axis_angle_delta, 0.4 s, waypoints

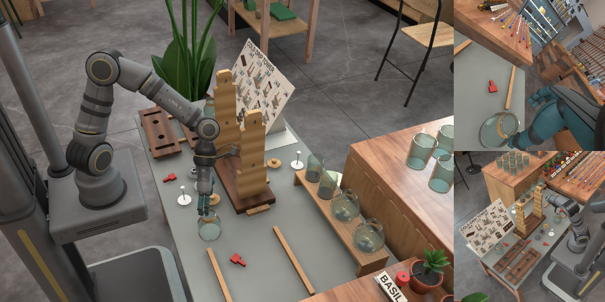R 346 -192 149, 0 0 -100, -50 -87 0, 65, tips 12 1 104, 18 78 105, 3 78 106. Base. Camera 169 -904 1011, 24 70 -67, 94 -34 -3

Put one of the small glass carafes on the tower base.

position: 0.0 0.1 -5.8; rotation: -0.09 -0.19 0.98 0.4; gripper: 6.5; thumb: 0.0 0.0 0.0; index: 0.0 0.0 0.0; middle: 0.0 -0.1 -0.1
base: 0.0 0.0 0.0
